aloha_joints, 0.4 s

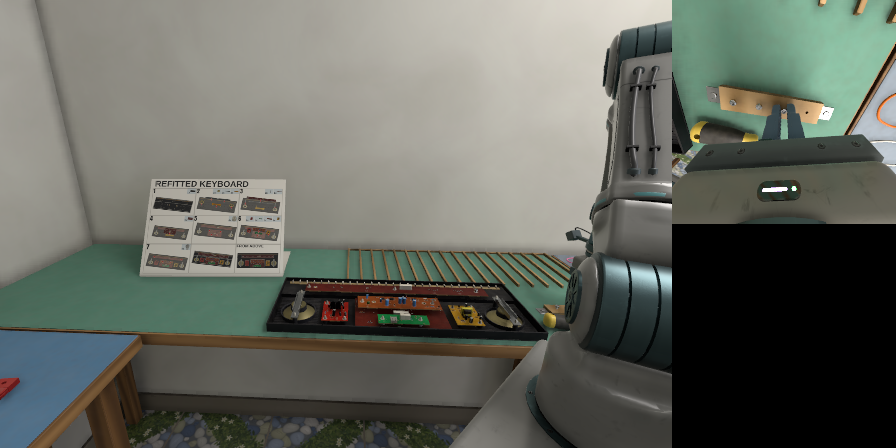R joints 70 36 -10 114 12 31 -59, 156 -450 27, 0 0 -100, -48 -88 0, 9. Torso joints 494. Base. Camera 45 465 445, 71 -63 -30, -66 -75 1
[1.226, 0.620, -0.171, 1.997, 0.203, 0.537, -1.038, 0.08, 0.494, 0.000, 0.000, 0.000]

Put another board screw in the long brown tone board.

[1.210, 0.583, -0.187, 1.999, 0.199, 0.572, -1.032, 0.00, 0.494, 0.000, 0.000, 0.000]
